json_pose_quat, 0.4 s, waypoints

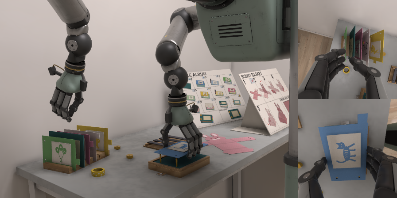R 308 -22 62, 2 -7 -100, -100 5 -2, 96, tips 0 -61 145, 23 53 146, 0 53 146, -23 52 146. L 578 213 196, 38 -2 -93, 13 -99 7, 9, tips 0 14 145, 23 -13 147, 0 -13 147, -23 -13 147. Base. Camera -289 830 376, 64 -76 -14, -77 -64 -4
{"right": {"position": [0.308, -0.022, 0.062], "rotation": [0.019, 0.688, -0.725, 0.031], "gripper": 0.096, "thumb": [0.000, -0.061, 0.145], "index": [0.023, 0.053, 0.146], "middle": [0.000, 0.053, 0.146], "ring": [-0.023, 0.052, 0.146]}, "left": {"position": [0.578, 0.213, 0.196], "rotation": [0.022, 0.979, 0.070, 0.190], "gripper": 0.009, "thumb": [0.000, 0.014, 0.145], "index": [0.023, -0.013, 0.147], "middle": [0.000, -0.013, 0.147], "ring": [-0.023, -0.013, 0.147]}, "base": [0.000, 0.000, 0.000]}

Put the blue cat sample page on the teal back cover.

{"right": {"position": [0.308, -0.022, 0.050], "gripper": 0.082, "thumb": [0.000, -0.050, 0.146], "index": [0.023, 0.047, 0.147], "middle": [0.000, 0.048, 0.147], "ring": [-0.023, 0.048, 0.147]}, "left": {"thumb": [0.000, 0.015, 0.145], "index": [0.023, -0.012, 0.147], "middle": [0.000, -0.012, 0.147], "ring": [-0.023, -0.012, 0.147]}}
